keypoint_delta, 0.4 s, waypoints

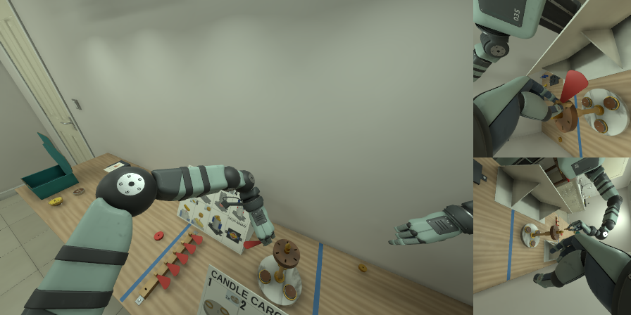R 464 427 260, -8 93 36, -98 -1 -20, 33, tips 13 7 104, 13 71 105, 5 36 62, -9 34 55. L 90 481 294, 33 94 7, -25 1 97, 0, tips 13 -31 104, 14 -46 105, 5 -38 53, -8 -36 47. Base. Camera 748, 0 51 86, 100 0 0

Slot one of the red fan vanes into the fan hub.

R498499500506500501497500499t500499500i500500500m500500500r501500499 L542506497497502491493503490t503485494i503514494m500500500r500500500 B500500500
